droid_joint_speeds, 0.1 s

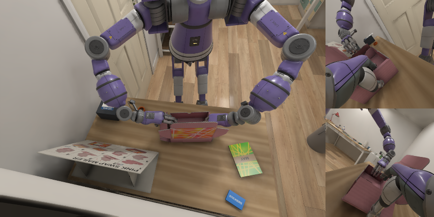R joints 103 56 -124 83 -4 49 60, 440 -181 91, 2 43 -90, 6 90 43, 96, tips 15 -10 124, 21 104 125, 4 104 125, -12 105 122. L joints 100 32 -122 80 -30 40 80, 438 58 28, -3 -14 -99, 24 96 -14, 3, tips 16 -45 122, 21 -65 125, 4 -62 124, -13 -59 122. Torso joints 479. Base. Camera 813 -128 828, -53 -8 -84, 1 99 -10

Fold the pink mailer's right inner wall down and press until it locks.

[-0.23, -0.09, 0.13, -0.20, 0.13, 0.15, -0.22, 0.04, 0.000, 0.049, 0.007, 0.000, -0.029, 0.008, 0.000, -0.015, 0.000, 0.001, -0.019, -0.001, 0.00, 0.00, -0.01, 0.01, 0.01, 0.02, 0.02, 1.00, 0.000, 0.000, 0.000, 0.000, 0.000, 0.000, 0.000, 0.000, 0.000, 0.000, 0.000, 0.000, 0.000, 0.000, 0.000, 0.00]
